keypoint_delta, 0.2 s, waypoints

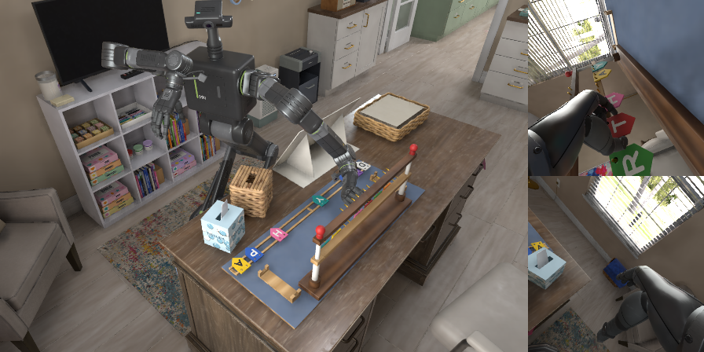R -324 689 1149, 0 100 1, -43 0 -90, 96, tips 15 -12 123, 21 106 124, 4 106 125, -13 107 122, -28 104 102. L 348 924 981, 67 39 -63, 69 1 73, 30, tips 14 -16 124, 15 -77 126, 7 -45 63, -10 -43 56, -22 -42 50. Base. Camera 1838, -1 62 78, 100 1 0

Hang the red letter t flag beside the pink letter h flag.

R500500500500500500500500500 L500500500503499503497500497t500503500i500498500m500500500r500500500l501501501 B499500500
